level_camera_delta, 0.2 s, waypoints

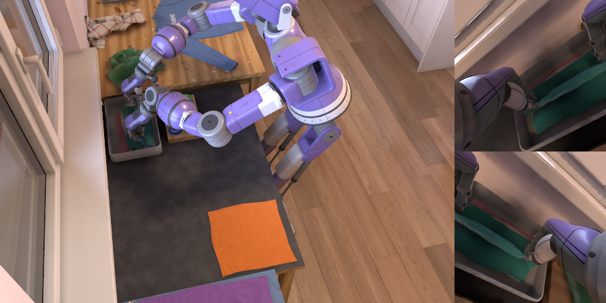R -386 1340 1336, 5 100 1, -98 5 -21, 0, tips 13 39 124, 21 47 125, 4 48 126, -13 47 122. L -348 1339 1162, 5 100 1, 98 -5 21, 0, tips 14 -39 125, 21 -49 125, 4 -48 125, -13 -47 122. Base. Camera 1392, 0 78 63, 100 1 0

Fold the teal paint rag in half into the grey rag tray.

R500500500500500499500t508544473i496476486m501487492r500500500 L500501500500500499500t508453471i497526485m502514491r500499500 B500500500
